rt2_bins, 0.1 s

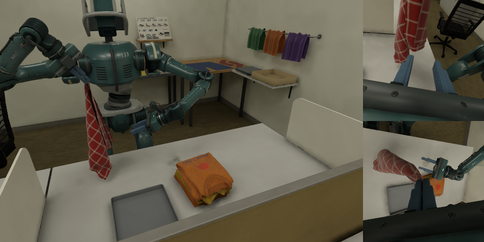R 415 -123 474, -20 53 -82, -27 78 57, 2. L 397 34 224, -27 -89 -38, -96 28 2, 38. Base. Camera 1276 -63 706, -83 31 -46, 35 94 0

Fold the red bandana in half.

0 128 129 129 128 128 139 246 128 127 128 129 128 126 168 128 128 128
